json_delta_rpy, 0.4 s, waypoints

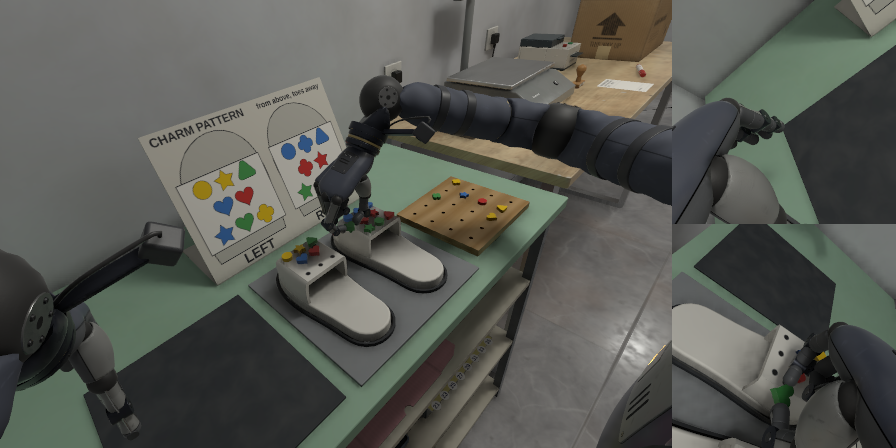R 548 -31 112, 0 2 -100, 2 100 2, 9, tips 18 30 106, 18 63 108, 7 45 65, -10 42 58, -22 40 53. L 482 356 174, 0 0 -100, -100 -2 0, 96, tips 15 12 123, 21 -103 125, 4 -106 126, -13 -107 121, -28 -104 102. Camera 158 303 491, 64 -50 -58, -67 -74 -10

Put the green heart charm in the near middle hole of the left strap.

{"right": {"position": {"x": 4.0, "y": 65.1, "z": -9.1}, "rotation": {"roll": 0.5, "pitch": 0.0, "yaw": 0.5}, "grip": 0.05, "thumb": {"thumb_x": -0.5, "thumb_y": 0.9, "thumb_z": -1.0}, "index": {"index_x": 1.0, "index_y": -3.7, "index_z": -1.5}, "middle": {"middle_x": 0.0, "middle_y": 0.1, "middle_z": 0.0}, "ring": {"ring_x": -0.1, "ring_y": -0.5, "ring_z": 0.6}, "little": {"little_x": 0.4, "little_y": -0.5, "little_z": 0.4}}, "left": {"position": {"x": -0.3, "y": 0.0, "z": 0.0}, "thumb": {"thumb_x": -0.2, "thumb_y": -0.6, "thumb_z": -0.2}, "index": {"index_x": 0.1, "index_y": -1.3, "index_z": -0.3}, "middle": {"middle_x": 0.0, "middle_y": -0.2, "middle_z": 0.0}, "ring": {"ring_x": 0.1, "ring_y": -0.2, "ring_z": -0.1}, "little": {"little_x": 0.1, "little_y": -0.2, "little_z": -0.1}}}
